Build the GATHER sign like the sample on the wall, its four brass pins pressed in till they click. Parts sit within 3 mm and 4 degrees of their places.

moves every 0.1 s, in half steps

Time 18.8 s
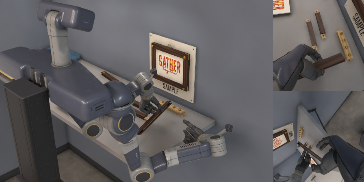C527 R547734608442477578517590540054t515512624i524581626m506582625r490540566l478539559e496737543 L519742658567574508563450440023t515474624i524437626m506436625r490459557l478460552e442732609

R494498502 L491486498487506468500
R479500516 L489486499487508468500
R462504529 L489486497487508468500r500499499l500499499
R454506535 L491486496487508468500
R454506537 L491486498487508468500
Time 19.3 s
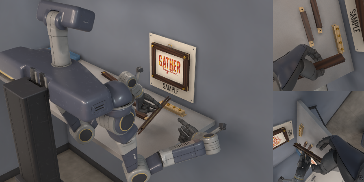C527 R541735613442477578517590540054t515512624i524581626m506582625r490540566l478539559e491738542 L518738657586550495539427445023t515474624i524437626m506436625r490458556l478458551e432737607

R456506537 L491486498489508468500
R455506535 L491486498487508468500
R455506535 L493486496487508468500
R455504535 L493488496487506468500
R455506535 L493488498487506468500
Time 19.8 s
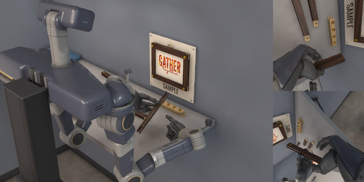C527 R529736624442477578517590540054t515512624i524581626m506582625r490540566l478539559e484740538 L517733656597520484511413452023t515474624i524437626m506436625r490457556l478458551e422740604

R455506535 L493486498487508468500
R456506537 L493488496487508468500
R459506534 L495488495490508470500
R474504517 L497492497493504481500
R491500505
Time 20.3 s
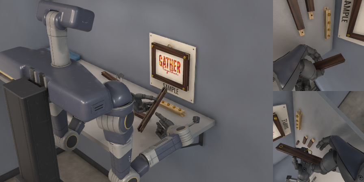C527 R518738632442477578517590540054t515512624i524581626m506582625r490540566l478539559e481741535 L515729656597492478484409462023t515474624i524437626m506436625r490457556l478458551e416741602

hold
hold
Lt504482495
hold
R499498496
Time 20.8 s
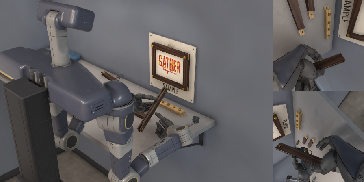C527 R518738633442477578517590540054t515512624i524581626m506582625r490540566l478539559e481741535 L516729656597492478484409462023t516474624i524437626m506436625r490457556l478458551e416741602

R501496496 L499498496
hold
hold
R498500499
hold
R487498506t500505500i500495499m500495500
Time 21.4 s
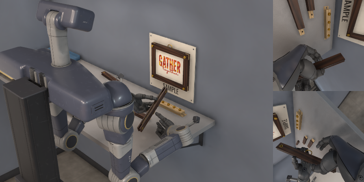C527 R519738632442477578517590540054t515512624i524581626m506582625r490540566l478539559e481741535 L516729655597492478484409462023t516474624i524436626m506436625r490457556l478458551e416741602

R468496519500498500500
R459496525499496498500i500496500
R464498520t500505500r500501499
R473498514t500502500i500498500m500497500r500501500
R484498509t500504500i500495500m500495500
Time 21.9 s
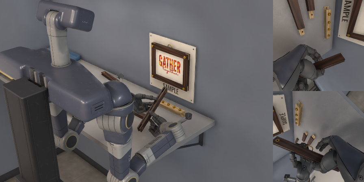C527 R510738638440477577517590540043t515519624i524576625m506576625r490540566l478539559e479741534 L516729656597492478484409462023t516474624i524436626m506436625r490457556l478458551e416741602

R490498503t500504500i500495500
Ri500496500m500495500
Rt500504500i500495500m500496500 Lt501482495
Rt500503500i500495500m500496500
Rt500504500m500496500
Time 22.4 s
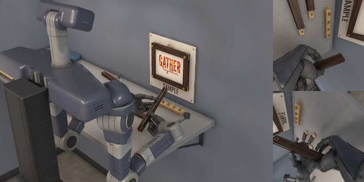C527 R509737638440477577517590540030t515523624i524569625m506569625r490541566l478539559e479741534 L516729655597492478484409462023t515474624i524437626m506436625r490457556l478458551e416741602

Rt500504500i500495500m500496500
Rt500504500i500495500m500496500
Rt500499500i500495500m500500501
Rt500504499i499499499m500498499
Rt501512497i499496498m500496498r500500497l501501498 Lt501491498i500505499m500504499
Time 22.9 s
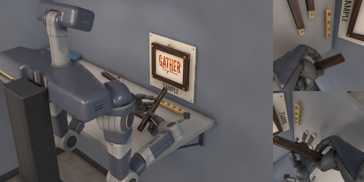C527 R509738638440477577517590540026t515524624i524565626m506566626r490541566l478539560e479741534 L516729655597492478484409462023t515474624i524437626m506436625r490457556l478458551e416741602

Rt502519495i499494498m499493497 Lt499500500i500501500m500501500
Ri499493498l501500497 Lt500502500i500498500m500499500
Rt501516496i499492498m499492497r500500497l500500498 Lt500502500i499497500m500497500
Ri499491498l500500498 Lt501503500i500496500m500496500
Rm500492497r500500497l500500498 Lt500507500i500490500m500491500r500501502l500501501
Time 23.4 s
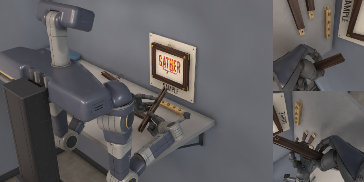C527 R509737638440477577517590540023t515528624i524566625m506566625r490541562l479540556e479741534 L516729656597492478484409462029t515477624i524433626m507433626r490457556l478458551e416741602

Rr500500497l501501498 Lt500507500i500489500m500490500r500502506l501503503
Lr500501505l500501504
Rr500501497l500501498 Lr500501503l501501503
Li500499499r500501505l501500506
Lr500501505
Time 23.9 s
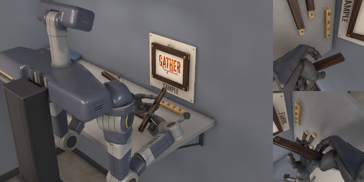C527 R509737638440477577517590540023t515528624i524565625m506565625r491541558l479541553e479741534 L516729656597492478484409462046t515484624i524423626m507423626r490460561l478460555e416741602

Rr499501498l500501498
hold
hold
hold
hold
L489498505
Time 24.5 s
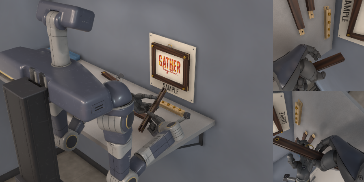C527 R509737638440477577517590540023t515528624i524565625m506565625r490542556l478542551e479741534 L515729656597492478484409462046t515484624i524423625m507423626r490460566l479461559e416741602

L469496517
L460496527502502499500t500499500i500501500m500501500
L463498533504504501500
R505500503498498492500 L472500534509508502500
R515500508497492480500 L481502530520514505500
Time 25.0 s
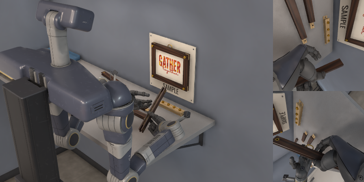C527 R510738639438481576521590539023t515528624i524565625m506565625r490542556l478542551e480741534 L507729664596495473483411458045t515483624i524423625m507424626r490460566l479461559e417741603

R522500513496488470500 L489502528527518507500
R525500514495488466500 L491502527529520509500
R523500515496488468500 L491502527529520509500
R523500515496488468500 L489502530529520509500
R520500513495488466500 L490502532529520509500
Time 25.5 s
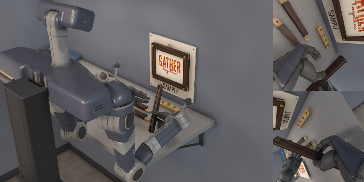C527 R516739643427505568543581539023t515528624i524565626m506565625r490542556l478542551e486738544 L504731672589513456480424438045t515483624i524424625m507424626r490460566l479461559e424739611

R522498513495488466500 L492502531527520509500
R521498515496486468500 L492504531527520509500
R521500515497488468500 L492504531529520509500
R520500513497488466500 L492502531529520509500
R520498513495488466500 L491502529529520509500
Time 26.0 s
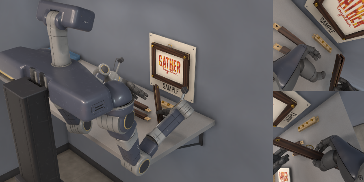C527 R522740647425532558562566543023t515528624i524565626m506565625r490542556l478542551e492735551 L501732681577533445472441424045t515483624i524424625m507424626r490460566l479461559e429735621

R520500513496488468500 L491502529529520509500
R519500516496488468500 L492504531529520509500
R519500516495488466500 L494502531529520509500
R518500514497488466500i499490497m500493498r500501500 L493502529527520509500
R518500514497488468500 L491502527527520509500
